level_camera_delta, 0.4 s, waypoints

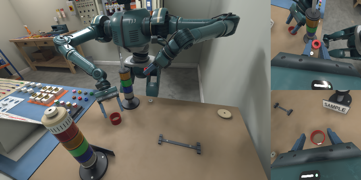R -163 435 415, 30 67 -68, -92 2 -39, 74. L 21 287 531, -70 67 24, 32 1 95, 27. Base. Camera 500, -8 60 80, 99 13 0

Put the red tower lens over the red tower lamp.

R500506500 L427373506501470502497 B500500500
